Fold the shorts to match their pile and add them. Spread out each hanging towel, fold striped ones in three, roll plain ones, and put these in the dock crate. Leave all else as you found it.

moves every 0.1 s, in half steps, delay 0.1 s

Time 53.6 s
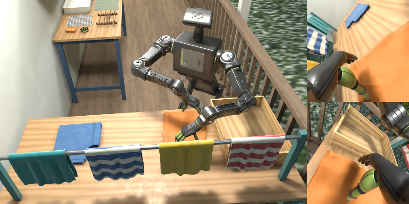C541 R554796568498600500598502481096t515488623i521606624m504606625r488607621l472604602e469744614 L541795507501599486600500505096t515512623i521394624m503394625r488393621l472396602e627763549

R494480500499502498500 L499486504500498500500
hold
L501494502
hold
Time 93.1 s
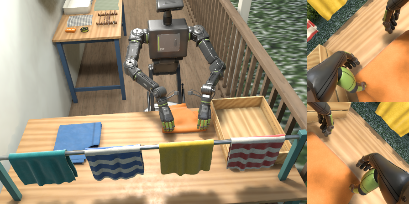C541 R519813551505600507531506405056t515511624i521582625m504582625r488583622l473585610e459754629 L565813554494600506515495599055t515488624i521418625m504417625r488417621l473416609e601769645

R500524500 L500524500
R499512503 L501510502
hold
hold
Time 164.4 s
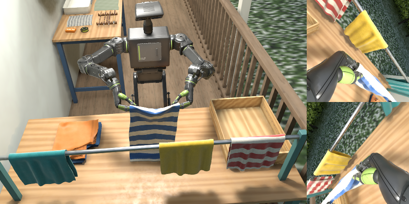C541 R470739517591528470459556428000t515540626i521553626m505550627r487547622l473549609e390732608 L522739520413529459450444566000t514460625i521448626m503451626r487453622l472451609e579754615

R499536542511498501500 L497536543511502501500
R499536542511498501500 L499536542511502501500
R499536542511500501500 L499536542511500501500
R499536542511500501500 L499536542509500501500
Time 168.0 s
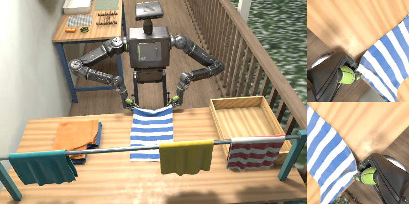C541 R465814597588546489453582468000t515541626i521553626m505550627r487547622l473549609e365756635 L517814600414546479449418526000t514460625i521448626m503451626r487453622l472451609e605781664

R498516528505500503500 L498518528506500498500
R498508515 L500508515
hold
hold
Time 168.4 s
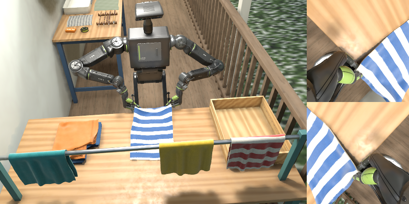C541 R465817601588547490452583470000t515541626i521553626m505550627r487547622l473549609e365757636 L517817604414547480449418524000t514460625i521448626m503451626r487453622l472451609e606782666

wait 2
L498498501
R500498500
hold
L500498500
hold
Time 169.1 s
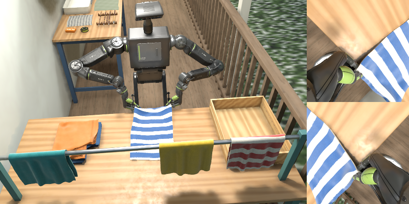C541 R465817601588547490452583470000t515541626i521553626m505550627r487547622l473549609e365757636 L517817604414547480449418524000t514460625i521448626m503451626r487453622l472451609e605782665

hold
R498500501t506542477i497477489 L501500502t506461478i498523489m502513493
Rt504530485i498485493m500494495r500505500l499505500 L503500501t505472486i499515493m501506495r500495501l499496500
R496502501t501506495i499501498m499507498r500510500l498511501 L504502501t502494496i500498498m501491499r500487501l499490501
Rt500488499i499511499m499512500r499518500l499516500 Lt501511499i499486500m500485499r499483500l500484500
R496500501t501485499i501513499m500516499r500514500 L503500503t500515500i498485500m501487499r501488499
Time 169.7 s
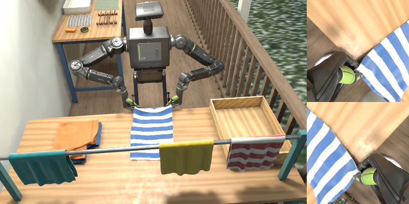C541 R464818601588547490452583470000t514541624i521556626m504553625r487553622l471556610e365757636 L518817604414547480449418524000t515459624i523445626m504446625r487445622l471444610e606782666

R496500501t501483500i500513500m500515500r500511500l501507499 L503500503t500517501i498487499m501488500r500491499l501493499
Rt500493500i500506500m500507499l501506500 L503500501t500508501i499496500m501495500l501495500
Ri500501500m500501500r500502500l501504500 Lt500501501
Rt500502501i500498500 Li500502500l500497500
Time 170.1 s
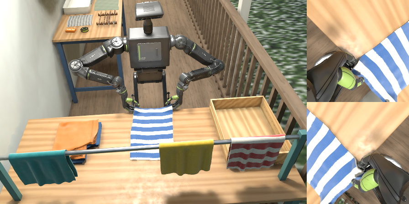C541 R464818601588547490452583470027t515526624i521568625m504567625r487567622l472567609e365757637 L518818604414547480449418524026t515475624i521432625m504435625r487434621l472433609e606781666

Lt500498500m500497501
R498500501t500501500 L502500499
R486498502 L513500502
R471498503 L531498505m500496501
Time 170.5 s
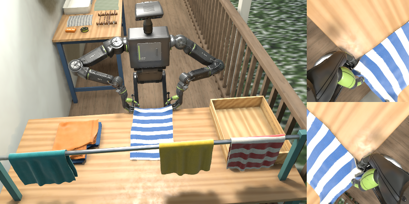C541 R463818601588547490452583470024t515527625i521566625m504566625r487567622l472569609e364756638 L518818604414548480449418524023t515472625i521434625m504435625r487433621l472431609e607781667

R456496499 L547498504
R444494494498502501500 L559496501497500499500
R451484484496504508500 L553484490496496493500
R464474471494506514500 L542474474495494485500m500497501
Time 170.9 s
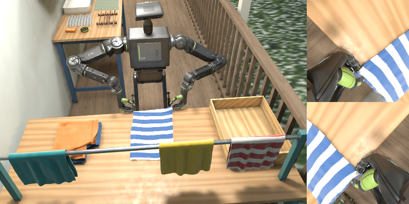C541 R453817600587548489451582470024t515527624i521566625m504567625r487567622l472569609e359751646 L529817605415548479447418524023t515472624i521434625m504434625r487433621l472431609e613771672

R481468458493506517500e505482482 L527468460497494482500m500499500
R489464451493506517500 L519464452495494483500m500501500
R496460447495506516500 L511460448495494485500m500502499
R499460450495504516500 L507462450495496485500e481508447
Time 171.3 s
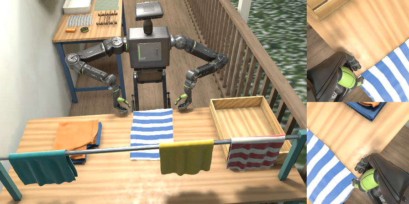C541 R448810590580558482440573469024t515527624i521566625m504567625r487567622l472569609e361748641 L535810595423558473437427525024t515472624i521434625m504432626r487433621l472431609e610773664

R503468461491496518500 L503468461494502481500
R504476474490488522500 L500476473492510475500
R506480479489484524500 L495480478492516473500
R509480481487482525500 L493482479492520473500
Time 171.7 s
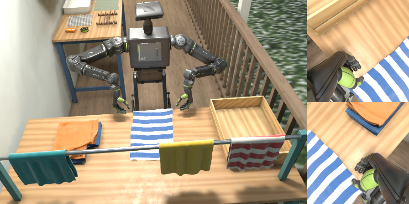C541 R449805582571568482431561461024t515527624i521566625m504567625r487567622l472569609e365747633 L536805587432568473427439530024t515472624i521434625m504433625r487433621l472431609e606774654

R511480480487482525500 L493480479492520473500
R512480479489482524500 L492480480492518473500
R512480479489482524500 L490480480492518475500
R513480481489482526500 L489480478492518475500
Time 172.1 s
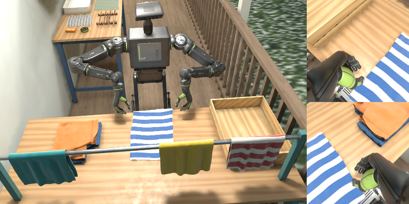C541 R450801577559579485428544447024t515527624i521566625m504567625r487567622l472569609e370745626 L535801582443579478422456545024t515472624i521434625m504433625r487433621l472431609e602773645

R515480481489482526500 L489480478492518473500
R517480480489482524500 L489482478492518473500
R516482478489482524500e534480467 L487482477492518473500
R516482478489482524500 L487482477492520473500
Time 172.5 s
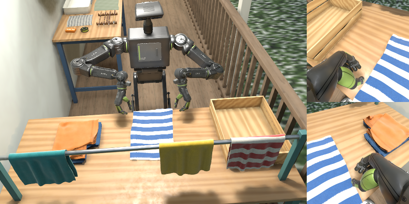C541 R453797572543589485430523432024t515527624i521566625m504567625r487567622l472569609e377742618 L532797576459589480422477559024t515472624i521434625m504433625r487433621l472431609e597771636

R517484480489482524500 L487484477492520473500
R517486480489482524500 L487484479492518475500
R517486480489482524500 L487486477492518475500
R515486481489480524500 L485488478492518473500
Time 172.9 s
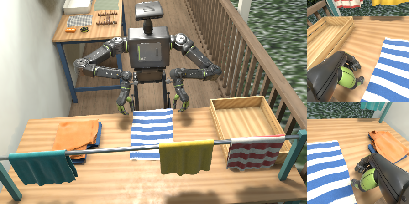C541 R456795567530594483436507423024t515527624i521566625m504567625r487567622l472569609e384739612 L530795572472594480428493569024t515472624i521434625m504433625r487433621l472431609e592769630

R514490479490478522500 L487490477493520477500
R514492479491478519500 L487490477494524481500e493480483
R516492476496474514500 L488492474498528486500e499480490
R517490474501470510500 L487492473503530491500e502482493
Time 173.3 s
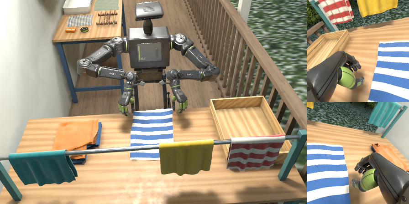C541 R459793562518596481450492414024t515527624i521566625m504567625r487567622l472569609e388737609 L528793566484596479441508580024t515472624i521434625m504433625r487433621l472431609e590765626

R516492470504468507500 L487492471505532494500e500484494
R516492470504468507500 L484492469505532494500e500486494
R514492472504468505500 L484494469505532494500e498486492
R516492472504468505500 L484492469505532494500
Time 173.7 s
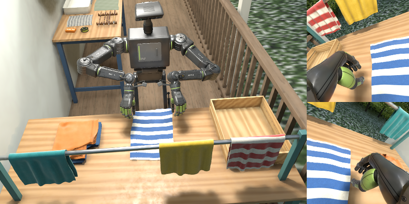C541 R462792556516598488473493404024t515527624i521566625m504567625r487567622l472569609e388734609 L525792559486598486462507592024t515472624i521434625m504433625r487433621l472431609e589761624

R516494472504468505500 L484494469505532494500
R518492471502468506500e511486495 L482494470505532496500
R518494471502468508500e516490491 L482494470505532496500
R519494473504468507500e518492490 L482494470503532495500
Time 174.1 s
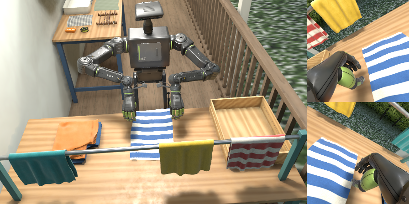C541 R466791549513599495497495400024t515527624i521566625m504567625r487567622l472569609e390732608 L521791552487599494486504599024t515472624i521434625m504433625r487433621l472431609e587758621

R519496473504468507500 L482494468503532495500
R519496473504470505500 L480498471505530494500
R514496477502476506500 L484494476503524495500
R510498484501482504500 L489496485501518497500
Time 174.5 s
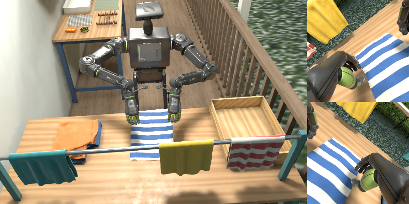C541 R470791543508600501520499402024t515527624i521566625m504567625r487567622l472569609e395732606 L517791546491600500509501600024t515472624i521434625m504433625r487433621l472431609e582756618

R506496494 L494498494
L498498501500502500500
hold
hold
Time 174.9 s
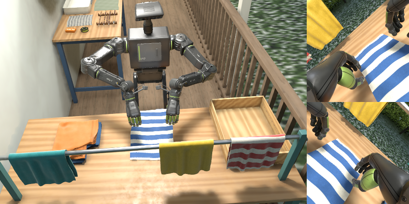C541 R471791541507600502526500403024t515527624i521566625m504567625r487567622l472569609e395732605 L516791544492600501515500599024t515472624i521434625m504433625r487433621l472431609e581756617

hold
hold
R499498503500498500500
R499500504
R499500504500500500500
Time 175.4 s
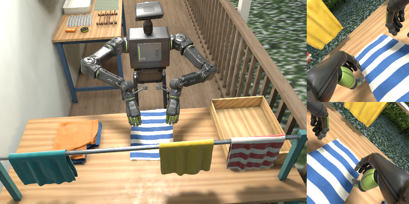C541 R471791542507600502527500404024t515527624i521566625m504567625r487567622l472569609e395732606 L516791544492600501515500599024t515472624i521434625m504433625r487433621l472431609e582756617

hold
hold
R501496502 B501500500
B507499500
B519497499
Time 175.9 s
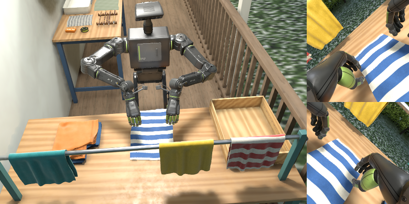C541 R471791541507600502527500404024t515527624i521566625m504567625r487567622l472569609e395732604 L516791544492600501515500599024t515472624i521434625m504433625r487433621l472431609e581756616

B532495499
B539494499
B539494499
B533495499
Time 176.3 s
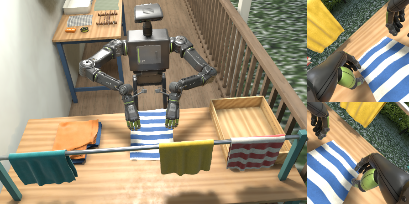C541 R469791527507600502526500404024t515527624i521566625m504567625r487567622l472569609e394732589 L514791529492600501515500599024t515472624i521434625m504433625r487433621l472431609e580756600

B522496499
hold
hold
hold
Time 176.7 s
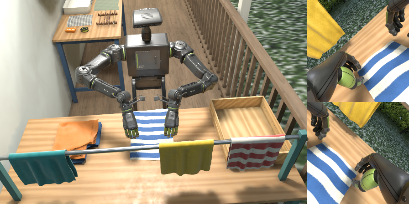C541 R468791519507600502526500403024t515527624i521566625m504567625r487567622l472569609e392731584 L513791521492600502516500599024t515472624i521434625m504433625r487433621l472431609e580756595

hold
hold
hold
hold
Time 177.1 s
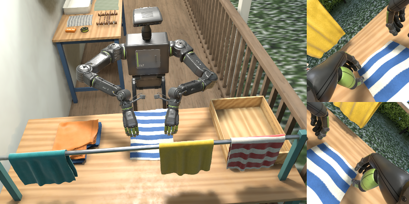C541 R468791520507600502526500403024t515527624i521566625m504567625r487567622l472569609e393732584 L513791522492600501516500599024t515472624i521434625m504433625r487433621l472431609e579756595

hold
hold
hold
R501508491t500492500i500508500m500508500r500508500l500508500 L501508491t500508500i500492500m500493500r500493500l500493500
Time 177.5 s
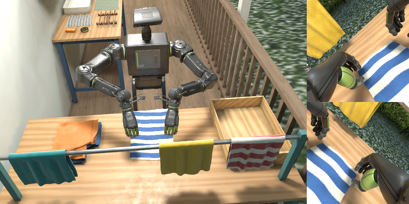C541 R468791520507600502526500403024t515527624i521566625m504567625r487567622l472569609e393732584 L513791522492600501516500599024t515472624i521434625m504433625r487433621l472431609e579756595

R502520480t500491500i500509500m500509500r500509500l500510500 L502520480t500510500i500490500m500491500r500491500l500491500
R503530470501502502500t500492500 L503532468501498497500
R503536461 L505538461
R504542459501502502500 L504542459499496498500
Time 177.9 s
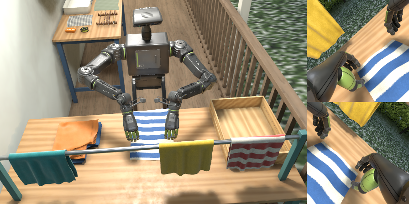C541 R468796515506600503525501403041t515519624i521575625m504575625r487576622l472578609e397736582 L513796516493600502515499599042t515481624i521424625m504425625r487425621l472423609e575758593

R505544461 L506542458499496498500
R503544463499502503500 L505544461499496498500
R503548468499504503500 L504548465499496498500
R502554472e537530491 L502552472
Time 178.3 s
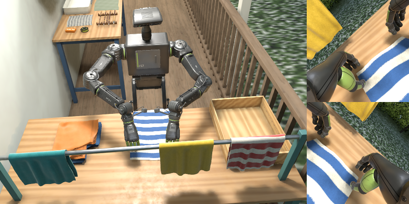C541 R469806506505600503524502403042t515518624i521575625m504575625r487576622l472579609e405742579 L515807507494600503512498599043t515482624i521424625m504424625r487424621l472422609e567762590

R499554477 L501550477
R498544486 L500542485
R498532494 L500528494
R499514498 L500512500
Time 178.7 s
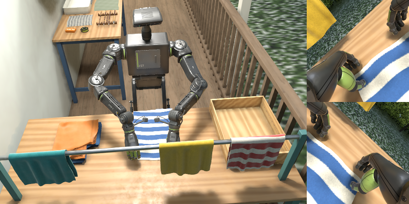C541 R469817501505600503523502403042t515518624i521575625m504575625r487576622l472579609e410748578 L515817502495600503512498599043t515482624i521424625m504424625r487424621l472422609e563765590

R499502503
hold
hold
hold
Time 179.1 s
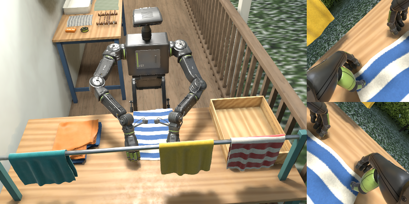C541 R469819501505600503523502403042t515518624i521575625m504575625r487576622l472579609e410748578 L515818502495600502512498599043t515482624i521424625m504424625r487424621l472422609e562765590

hold
R501496502
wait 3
R501502502 L499502503
R501510502 L499510503
R501514504 L499514503
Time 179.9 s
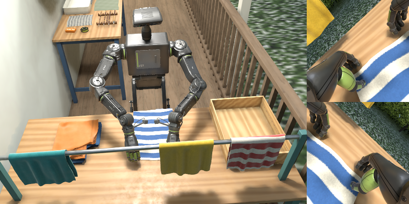C541 R469820501505600503523502403042t515518624i521575625m504575625r487576622l472579609e410749578 L514819502495600502512498599043t515482624i521424625m504424625r487424621l472422609e562766590

R499510504 L501510502
R499506504 L499504503
R501504502 L499504504
R501504502 L499504504
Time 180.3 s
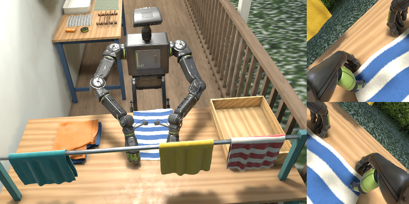C541 R469822501505600503523502403042t515518624i521575625m504575625r487576622l472579609e411750578 L514821502495600502512498599043t515482624i521424625m504424625r487424621l472422609e562767590

R501504502 L501504502
R501504502 L501506502
R501506502
R501506504
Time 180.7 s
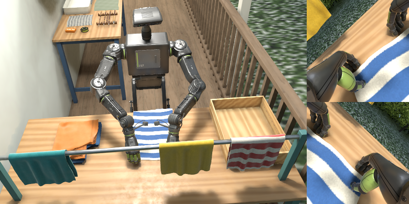C541 R469823501505600503523501403043t515518624i521575625m504575625r487576622l472579609e411751578 L514822502495600502512499599043t515482624i521424625m504424625r487424621l472422609e561767590

R501506504
L501506502
hold
R499508504 Lm500499501
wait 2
Rt501505500i500496500m500496500r500494500l500496500 L499508504t500495500i500504500m500505500r500505500l500505500
R500508506 L500508508
